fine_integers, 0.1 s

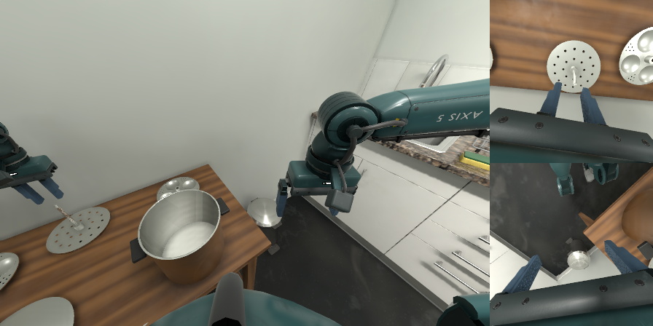R 323 -158 250, 1 1 -100, 4 100 1, 110. L 474 546 177, -1 0 -100, -39 92 0, 34. Base. Camera 115 -6 551, 79 -6 -62, -7 -100 0
32318,-15847,25034,639,31335,169,11000,47381,54559,17746,6228,-30715,20,3400,0,0,0

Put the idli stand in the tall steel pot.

32325,-15848,25033,641,31337,170,11000,47713,55509,17752,7397,-30471,-61,3400,-9,8,0
